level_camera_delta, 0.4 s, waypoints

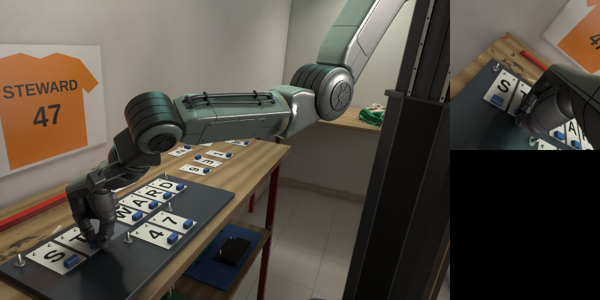R -212 345 473, 0 100 0, -87 0 49, 0, tips 19 43 149, 22 68 150, 8 54 76, -14 50 72. Base. Camera 381, 2 33 94, 100 -6 0

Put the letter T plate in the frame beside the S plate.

R500500500500500500505t500495500i499505500m500500500r500500500 B500500500
